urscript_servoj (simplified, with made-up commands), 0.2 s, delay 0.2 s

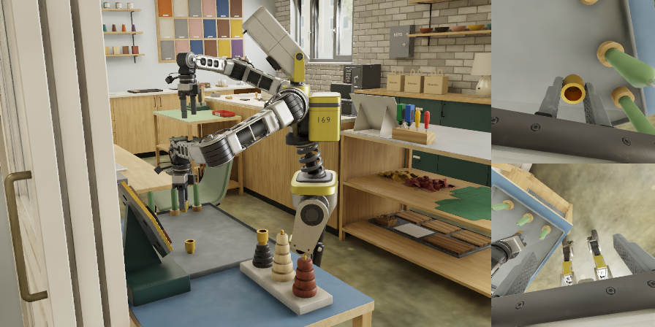R joints 113 13 -93 75 -68 98 -117, 465 -24 1183, 0 0 -100, 0 -100 0, 110. L joints 61 49 -78 102 70 -84 -123, 426 216 884, 0 0 -100, 7 -100 0, 30. Torso joints 473. Base. Camera -127 1788 1417, 19 -95 -23, -98 -19 -3
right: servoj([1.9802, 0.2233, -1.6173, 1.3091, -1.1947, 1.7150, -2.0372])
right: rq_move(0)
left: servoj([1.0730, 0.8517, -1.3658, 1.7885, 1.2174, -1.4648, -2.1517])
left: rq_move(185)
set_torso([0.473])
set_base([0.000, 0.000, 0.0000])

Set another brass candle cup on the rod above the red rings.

right: servoj([1.9805, 0.2238, -1.6172, 1.3107, -1.1947, 1.7149, -2.0361])
left: servoj([1.0114, 1.1335, -1.2553, 2.0215, 1.2765, -1.4941, -1.5455])
left: rq_move(199)
set_base([0.000, 0.000, 0.0003])
